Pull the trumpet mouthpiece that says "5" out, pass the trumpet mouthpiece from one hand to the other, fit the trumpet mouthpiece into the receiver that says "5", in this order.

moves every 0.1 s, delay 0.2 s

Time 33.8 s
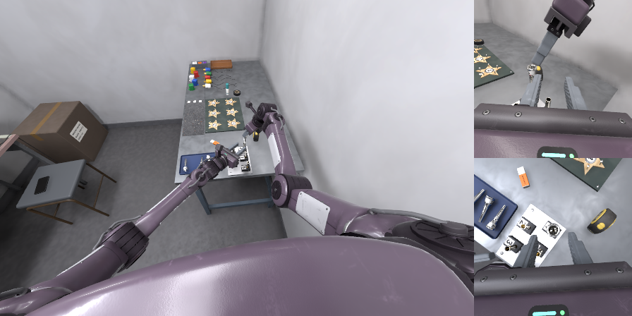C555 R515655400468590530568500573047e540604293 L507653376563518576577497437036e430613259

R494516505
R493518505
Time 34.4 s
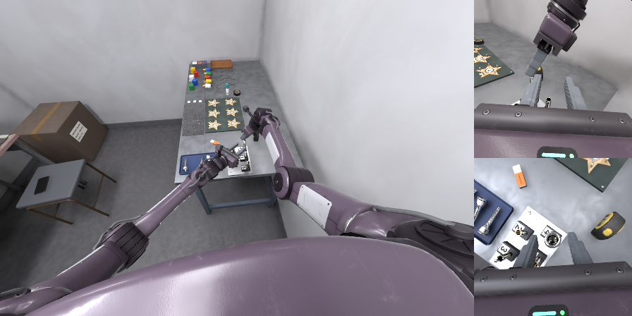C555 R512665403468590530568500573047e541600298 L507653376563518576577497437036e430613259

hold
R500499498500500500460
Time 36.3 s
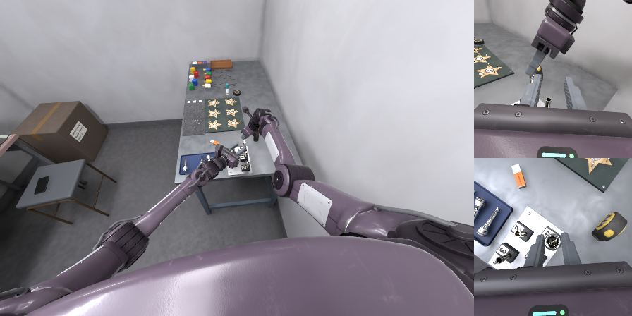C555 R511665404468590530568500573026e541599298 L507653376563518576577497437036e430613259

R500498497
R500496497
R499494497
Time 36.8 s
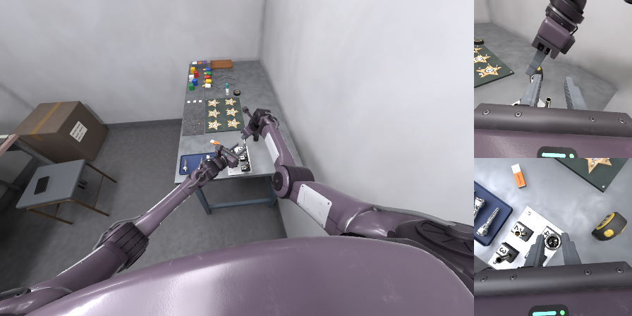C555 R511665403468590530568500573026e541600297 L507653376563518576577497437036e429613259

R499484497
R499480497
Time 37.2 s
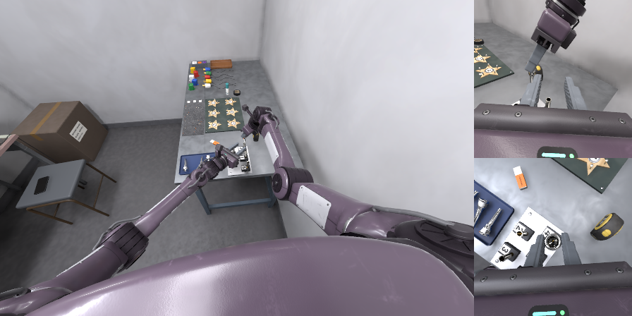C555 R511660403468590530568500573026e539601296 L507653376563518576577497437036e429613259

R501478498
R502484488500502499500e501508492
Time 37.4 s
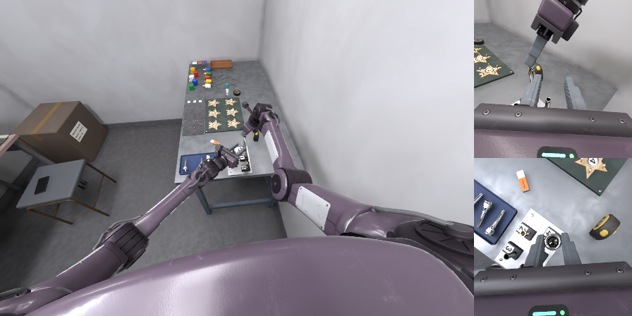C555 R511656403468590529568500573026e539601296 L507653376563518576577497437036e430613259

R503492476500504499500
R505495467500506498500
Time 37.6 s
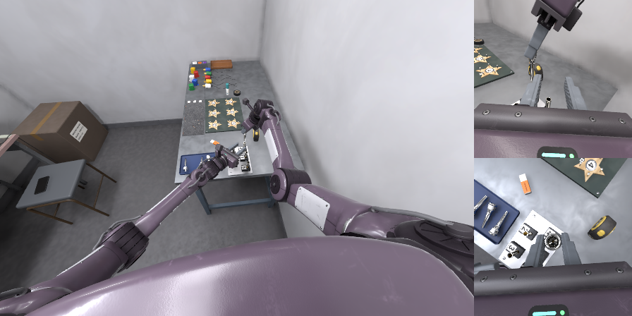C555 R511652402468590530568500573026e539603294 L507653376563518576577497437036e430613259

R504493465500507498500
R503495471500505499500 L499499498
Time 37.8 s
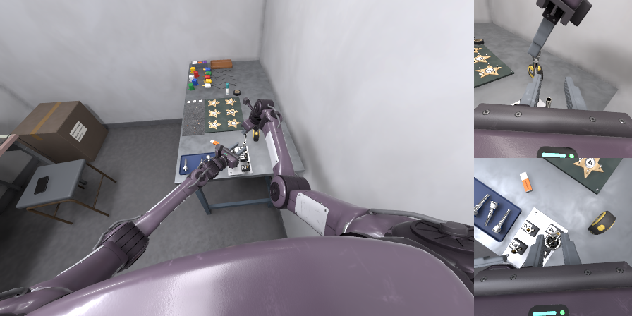C555 R512651396470590531571499570026e538608287 L507653376563518576577497437036e429613259

R502497480500503499500
R501499490
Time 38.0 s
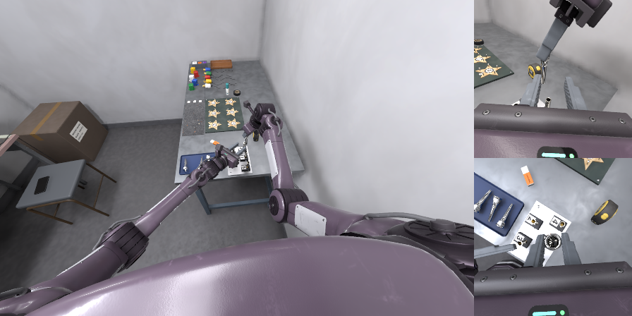C555 R513649389473591533575498567026e538613281 L507653376563518576577497437036e429613260

hold
hold
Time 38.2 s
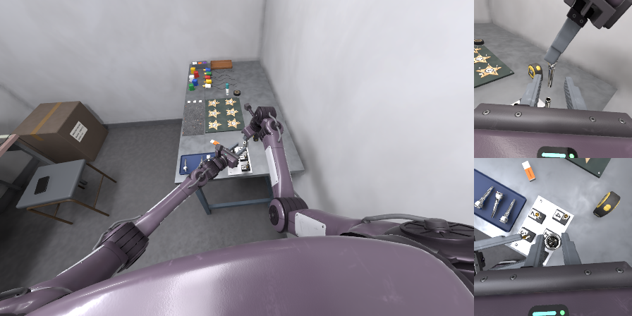C555 R514649386475591533576497565026e538614279 L507653376563518576577497437036e430613260

hold
L505500504
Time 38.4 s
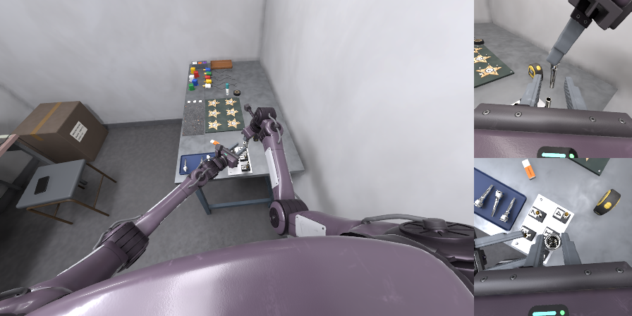C555 R514649386475591533576498565026e538614279 L507653376563518576577497437036e430613260

L510501511
L514501515
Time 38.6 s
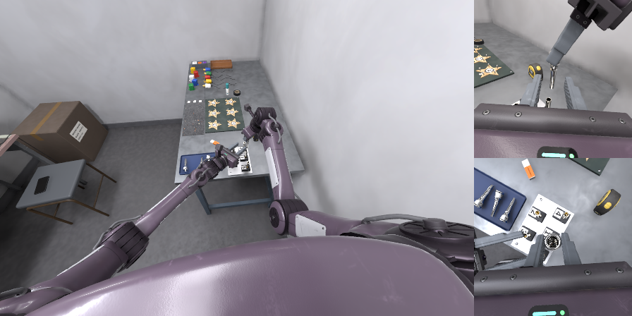C555 R514649386475591533576498565026e538614278 L507653376563518576577497437036e431613260

L515502516
L513502514
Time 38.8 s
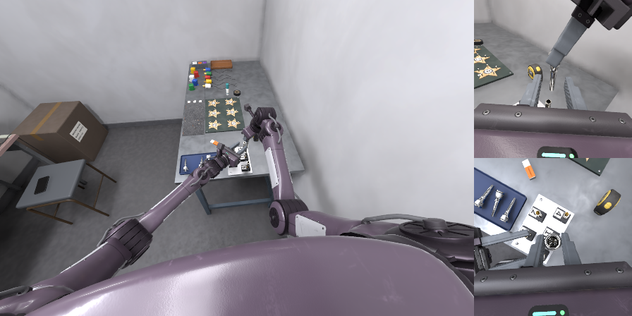C555 R514649386475591533576497565026e538614279 L510653380563518576577497437036e435611265

L510501511
L506500507
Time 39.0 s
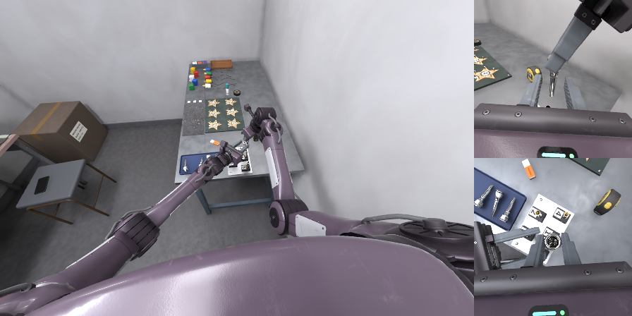C555 R514649386475591533576498565026e538614278 L513654383563518576577497436036e440609268

L504499503
L501500500
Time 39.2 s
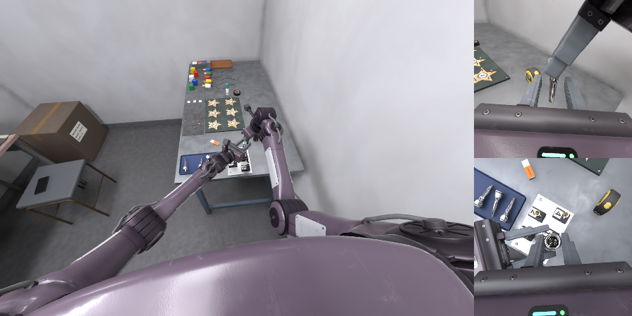C555 R514649386475591533576498565026e538614278 L515655386563518576577497436036e443608270

hold
hold
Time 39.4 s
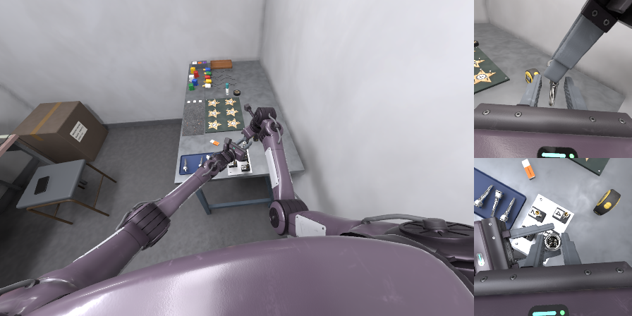C555 R514649386475591533576498565026e538614278 L516655387563518576577497436036e444607271

L499498499500500500464
hold
L500499498
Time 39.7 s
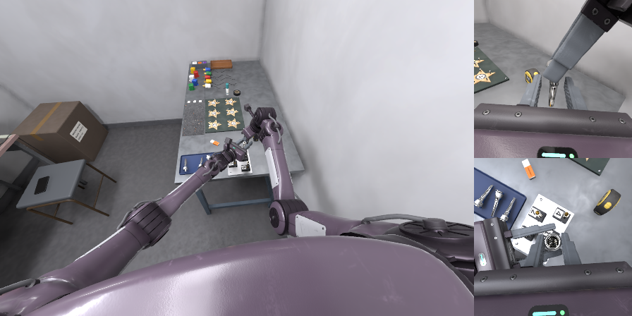C555 R514649386475591533576498565026e538614278 L516655387563518576577497436036e444607271

hold
hold
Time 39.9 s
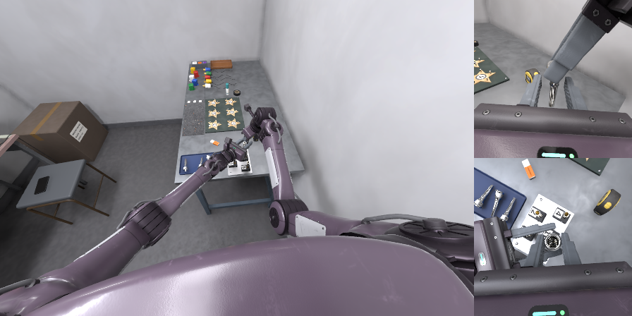C555 R514649386475591533576498565026e538614278 L516655387563518576577497436036e444607271

hold
hold
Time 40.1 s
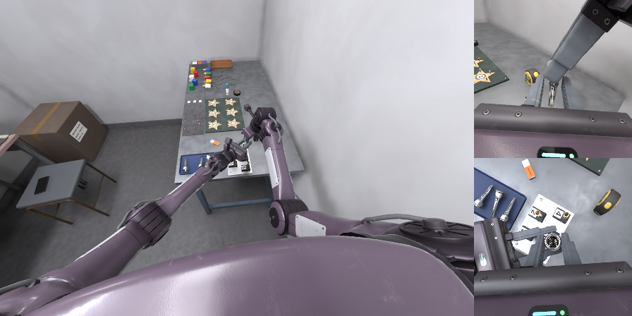C555 R514649386475591533576498565026e538614278 L516655387563518576577497436016e444607271

hold
hold
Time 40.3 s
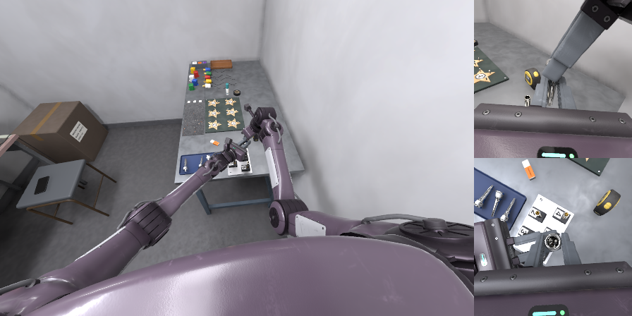C555 R514649386475591533576497565026e538614278 L516655387563518576577497436013e444607271

hold
hold
R500500498500500500521
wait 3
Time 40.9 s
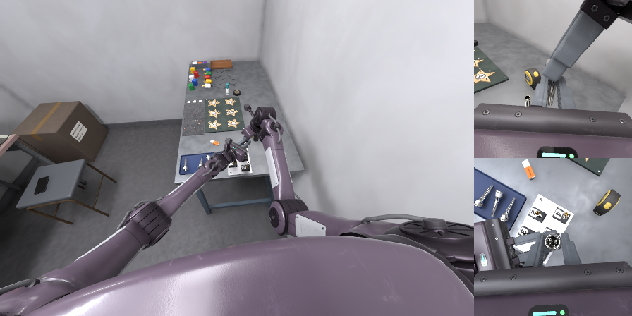C555 R514649386475591533576498565026e538614278 L516655387563518576577497436013e444607271

hold
R499498499
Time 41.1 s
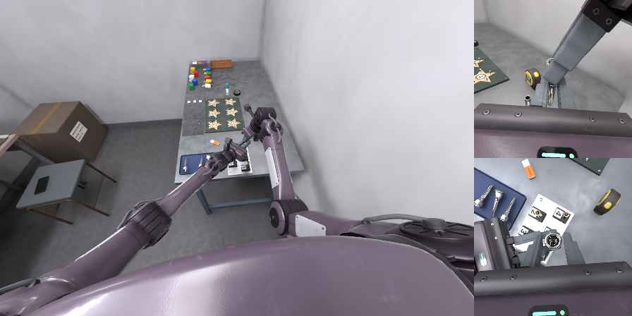C555 R514649386475591533576498565046e538614278 L516655387563518576577497437013e444607271

R500497499
R502491496
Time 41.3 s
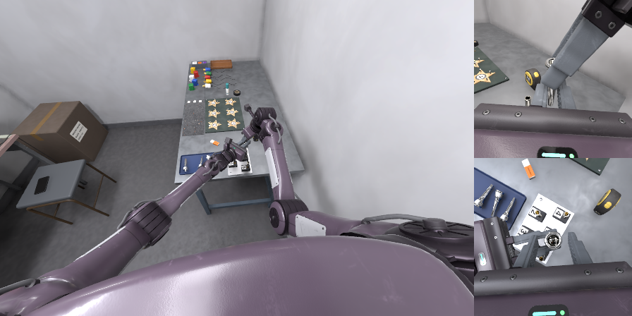C555 R514649386475591533576498565047e538614278 L516655387563518576577497437013e444607271

R504484493
R506478492 L499498498
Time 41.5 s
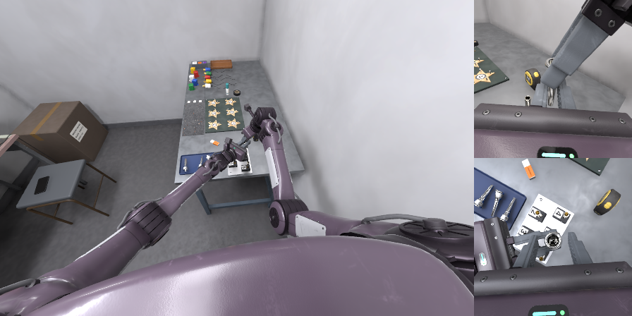C555 R514648386475591533576498565047e538614278 L516655387563518576577497436013e444607271

R509474492 L499498496
R514472496 L500501488
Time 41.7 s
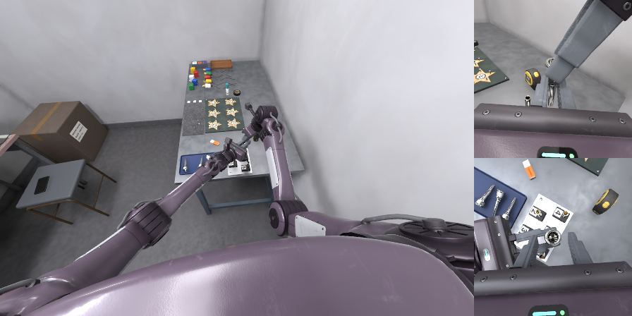C555 R515644384475591533576498565047e538614277 L516655387563518576577497436013e444607271

R518474500 L502504479500500501500
R517479502 L503506471501500502500
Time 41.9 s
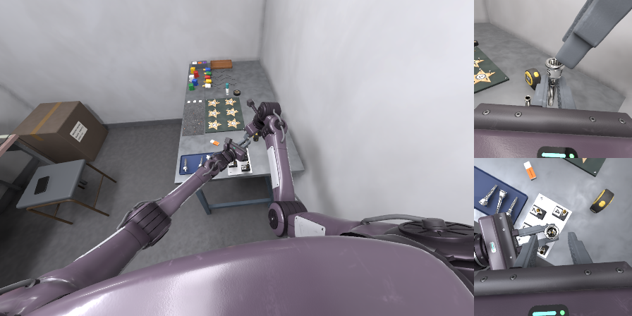C555 R517639383475591533576497565047e537614278 L516655386563518576577497437013e443608270

R512485502 L503507468502500502500
R506492500 L502509471
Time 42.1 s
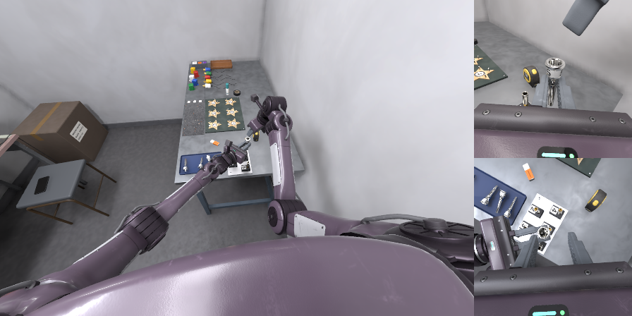C555 R522633384475591533576498565047e537613280 L517657381563519576577498437013e439611265

L501509478501500501500
L501510488
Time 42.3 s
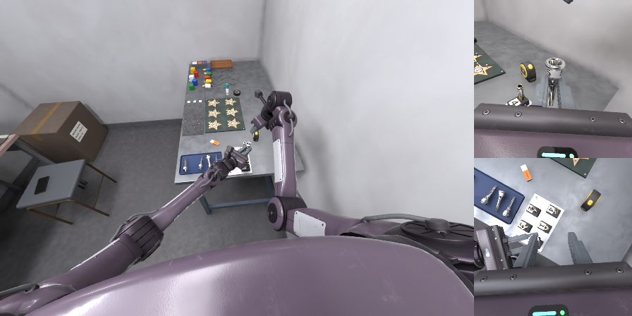C555 R524631384474591533576498565047e537612281 L517659374562519576577500437013e437614260

L500510496
L500508499
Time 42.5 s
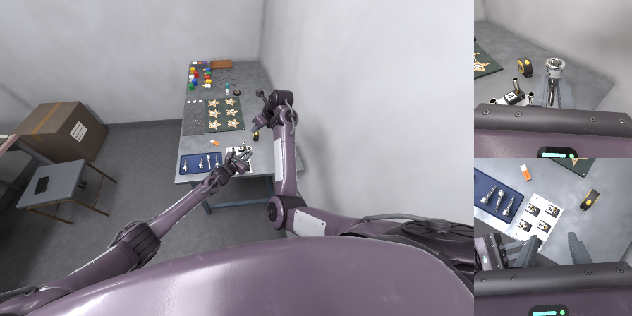C555 R524631384475591533576498565047e537612281 L518661370562519576577501437013e437615259

R500499499 L500504499
L500501498
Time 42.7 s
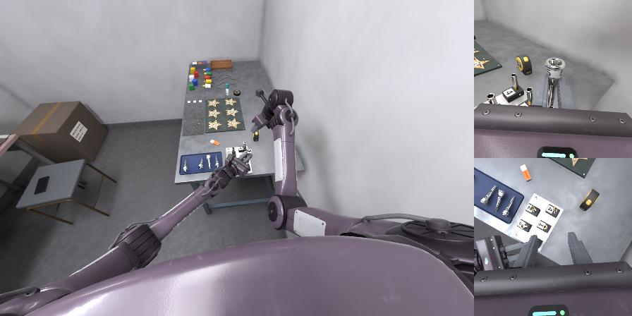C555 R524631384475591533576498565047e537612281 L518663370562519576577501437013e438615259

hold
hold
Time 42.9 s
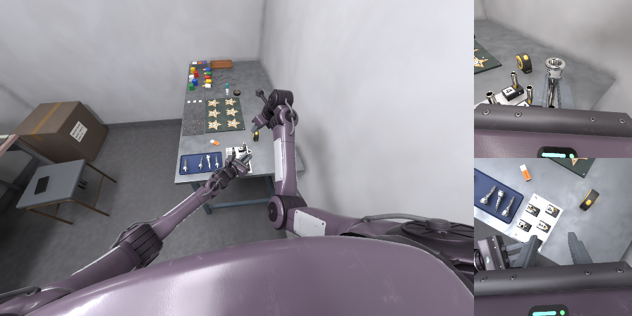C555 R524631384475591533576498565047e537612281 L518664370562519576577501437013e439615259

hold
hold
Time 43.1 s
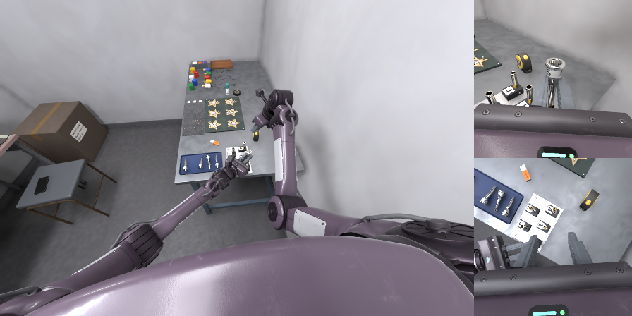C555 R524631384475591533576498565047e537612281 L518664370562519576577501437013e439615259

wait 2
R499499499 L499498498
hold
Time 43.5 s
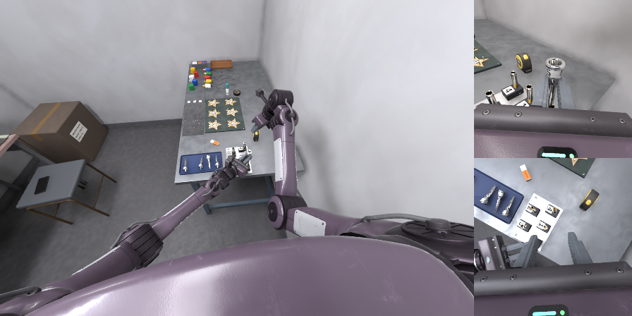C555 R524631384475591533576498565047e537612281 L518665370562519576577501437013e439615259

hold
R500499499 L500498498
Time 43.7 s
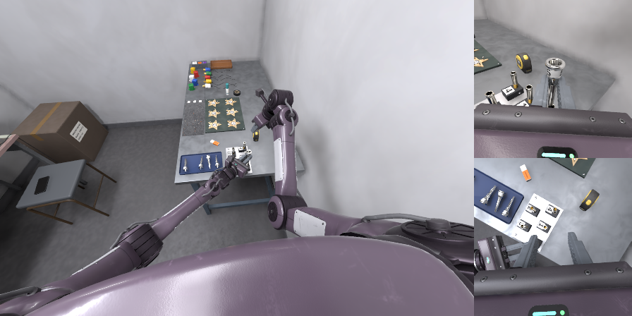C555 R524631385475591533576498565047e537612281 L518664370562519576577501437013e438615259

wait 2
L500500499499500499500
L500501498
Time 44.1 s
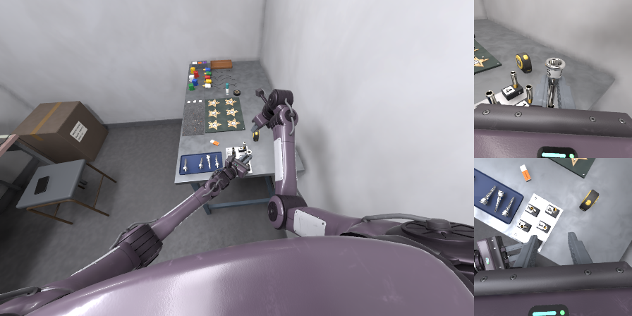C555 R524631385475591533576498565047e537612281 L518664370562519576577501437013e438615259

L500502499
L499503499
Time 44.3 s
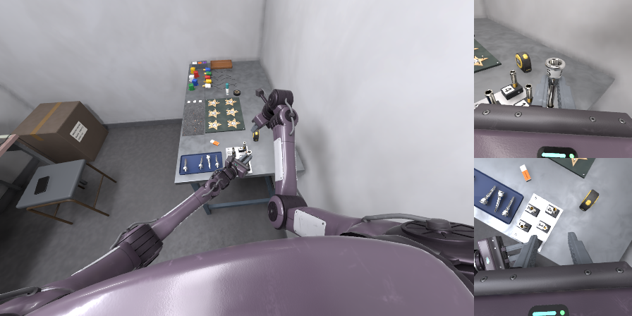C555 R524631385475591533576498565047e537612281 L518665370562519576577499437013e439615259

L499502499
L500501498
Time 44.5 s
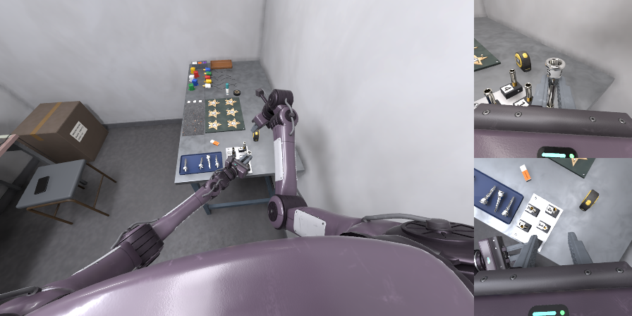C555 R524631385475591533576498565047e537612281 L518666370562519576577499437013e439615259

hold
hold
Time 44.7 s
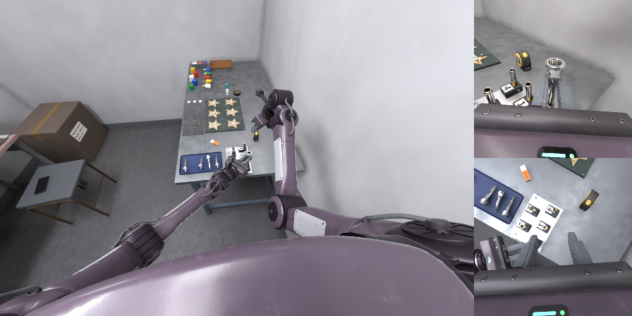C555 R524631385475591533576498565047e537612281 L518666370562519576577499437013e439615259

hold
L499503499
L499507499
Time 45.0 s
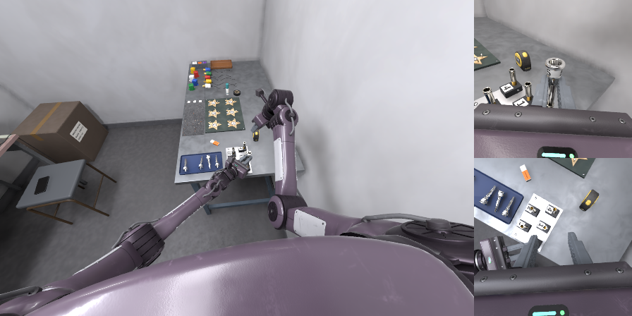C555 R524631385475591533576498565047e537612281 L518666370562519576577499437013e440615259

L499508499
L499509498
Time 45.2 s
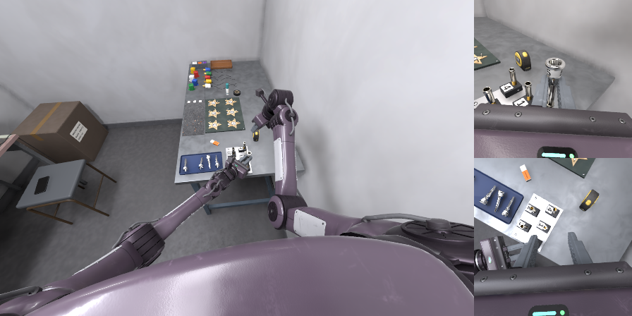C555 R524631385475591533576498565047e537612281 L518668370562519576577499437013e441615260

L499510498
L500507498
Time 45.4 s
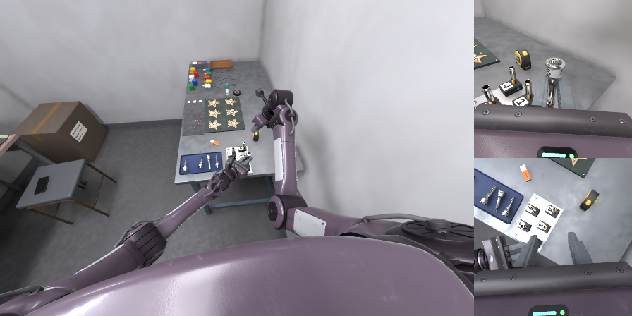C555 R524631385475591533576498565047e537612281 L518669370562519576577499437013e442615261

L499508498
L499509498
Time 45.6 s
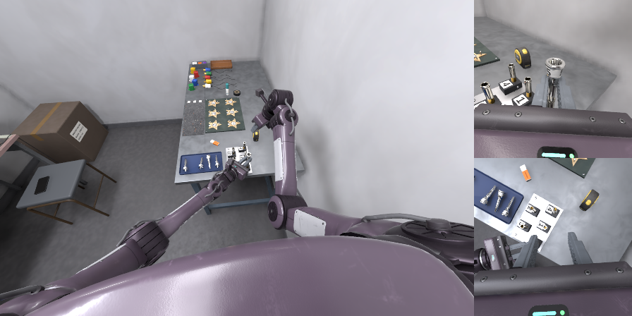C555 R524631385475591533576498565047e537612282 L518670370562518576577500437013e443614261

hold
L499503498
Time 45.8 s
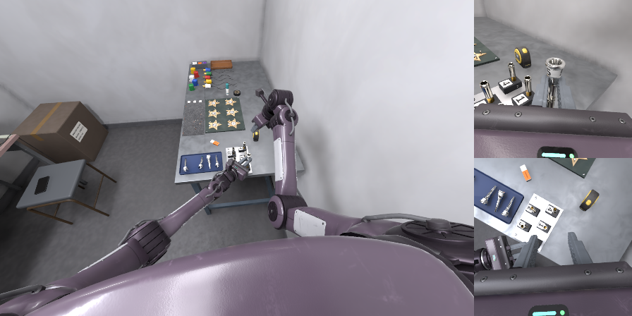C555 R524631385475591533576498565047e537612282 L518672370562518576577500437013e444614262

hold
hold
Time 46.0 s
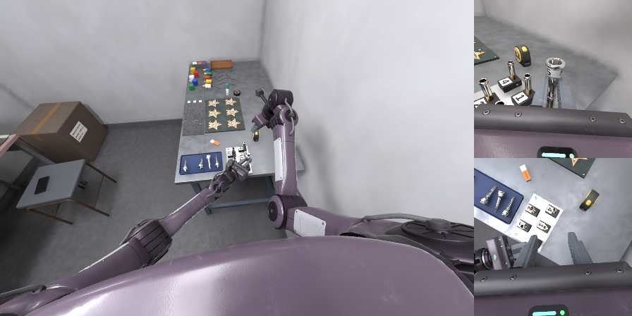C555 R524631385475591533576498565047e537612282 L518672370562518576577500437013e444614262

L499501498
L499500498
L499499498
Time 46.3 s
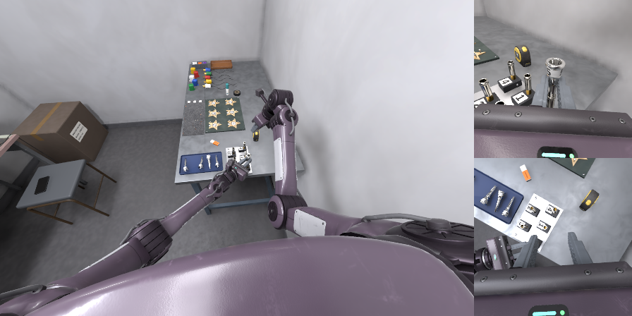C555 R524631385475591533576498565047e537612282 L518672370562518576577500437013e444614262

L499498498
hold
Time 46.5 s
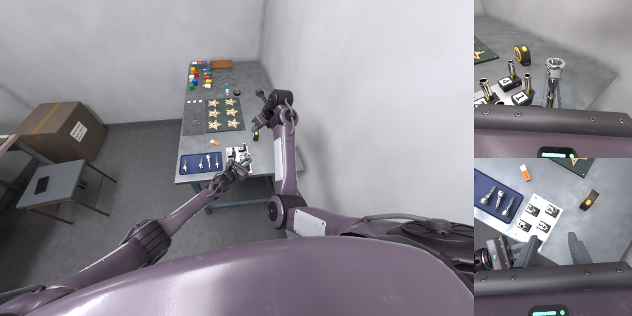C555 R524631385475591533576498565047e537612281 L518672370562519576577499437013e444614261

hold
hold
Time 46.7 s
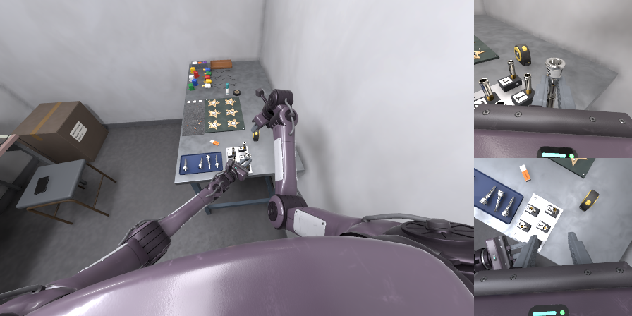C555 R524631385475591533576498565047e537612281 L518672370562519576577499437013e443614261

hold
L499497498
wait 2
